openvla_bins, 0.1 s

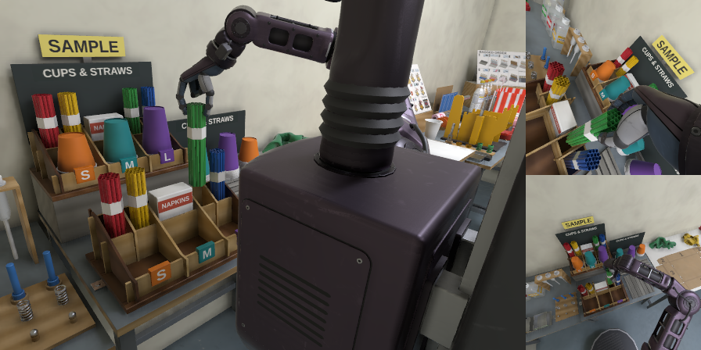R -147 -142 732, -6 92 39, -96 -16 23, 33, tips 13 15 105, 20 60 105, 5 60 105, -8 36 48, -18 35 43. Base. Camera 452, 5 -92 -39

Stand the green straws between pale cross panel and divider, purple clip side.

128 128 128 128 128 128 59 128 128 128 128 128 128 128 128 128 128 128 128 128 128 128 128 128 128
